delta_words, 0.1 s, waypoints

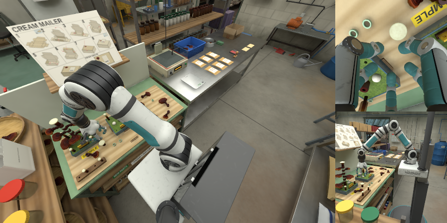R -468 709 316, 0 100 2, -67 -1 74, 48, tips 0 -32 147, 30 -10 147, 19 26 147, -19 26 147, -31 -10 147. Base. Camera 856, 0 81 58, 100 0 0

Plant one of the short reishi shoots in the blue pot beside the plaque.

R right 10 down 20 near 100 tipaway 0 open 1t500500500i500500500m500500500r499500500l500500500 B500500500
